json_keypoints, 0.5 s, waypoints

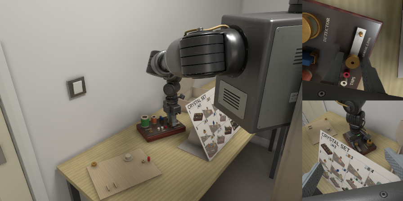R 493 -161 401, 25 80 -54, 97 -21 14, 110. L 602 128 65, 0 0 -100, -98 -20 0, 32. Base. Camera -420 532 709, 87 -25 -42, -29 -96 -3
{"right": {"points": [463.7, -257.4, 465.8, 430.5, -147.6, 392.0, 556.5, -174.4, 409.9]}, "left": {"points": [602.2, 127.7, 185.3, 576.5, 122.4, 65.3, 627.8, 133.0, 65.3]}, "base": [0.0, 0.0, 0.000]}

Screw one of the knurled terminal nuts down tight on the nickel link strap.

{"right": {"points": [463.6, -257.1, 465.8, 430.4, -147.2, 392.0, 556.3, -174.1, 409.8]}, "left": {"points": [602.3, 127.9, 185.6, 595.4, 102.4, 65.6, 609.0, 153.0, 65.5]}}
